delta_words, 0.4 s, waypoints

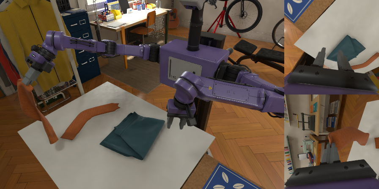R -494 375 613, -57 59 -57, 14 75 65, 3. L 106 534 494, -13 99 11, -99 -13 2, 40. Base. Camera 1567, -3 60 80, 100 5 0

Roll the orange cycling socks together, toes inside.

R right 0 tipaway 0 close 3 L right 0 B500500500
